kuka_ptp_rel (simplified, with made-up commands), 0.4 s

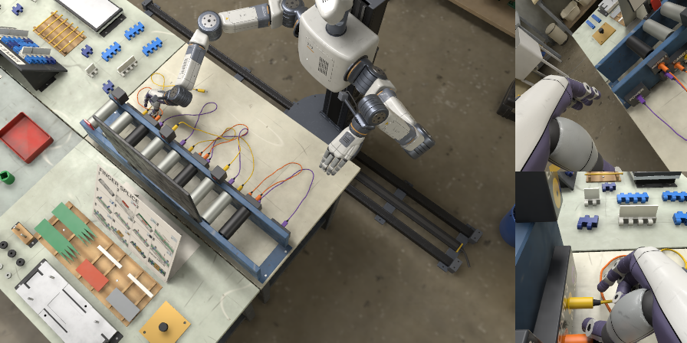R joints 92 33 -102 65 -134 88 -29, 751 -369 62, 58 -12 -80, -19 -98 1, 22, tips 15 21 124, 15 73 125, 6 44 71, -10 40 65, -21 39 58. L joints 129 66 -72 91 91 -110 26, 451 399 417, 0 0 -100, -100 0 0, 96, tips 15 12 123, 21 -106 124, 4 -106 125, -13 -107 122, -28 -104 102. Torso joints 574. Base. Camera 1034 757 1880, -22 -31 -93, -76 65 -3

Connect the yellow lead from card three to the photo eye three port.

R: PTP_REL {A1 3.82, A2 10.89, A3 -0.08, A4 17.72, A5 -1.34, A6 -2.22, A7 -3.91}
R: GRIP(21.6)
R: SET_thumb({thumb_x 0.0, thumb_y 1.0, thumb_z 0.1})
R: SET_index({index_x 0.0, index_y -1.1, index_z 0.2})
R: SET_middle({middle_x 0.1, middle_y -0.1, middle_z 2.6})
R: SET_ring({ring_x 0.1, ring_y 0.1, ring_z 1.3})
R: SET_little({little_x -0.3, little_y 0.1, little_z 1.4})
L: PTP_REL {A1 -0.07, A2 0.00, A3 -0.03, A4 -0.10, A5 -0.04, A6 0.07, A7 -0.09}
SET_base({forward -0.1, left 0.0, turn_left -0.05})
